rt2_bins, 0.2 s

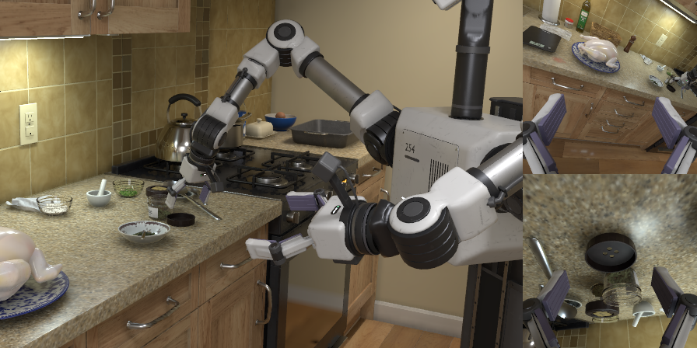R 483 -539 60, 14 -40 -91, 94 34 0, 92. L 612 354 274, 54 -82 -16, -73 -56 39, 96. Camera 966 1229 554, -35 -91 -22, -93 35 4

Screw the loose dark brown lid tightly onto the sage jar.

0 128 128 128 128 128 128 11 128 128 128 128 128 128 0
